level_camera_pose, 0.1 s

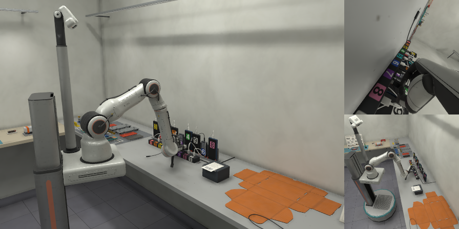R 80 680 1862, 74 19 65, -66 0 75, 0, tips 23 57 155, 27 74 157, 9 64 89, -15 61 79, -32 59 72. Base. Camera 1538, 0 24 97, 100 1 0
R520670716574519565434500575000t500500500i500500500m500500500r500500500l500500500 B500500500

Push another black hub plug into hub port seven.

R520669715574519565434500575000t503509495i501492495l501500500
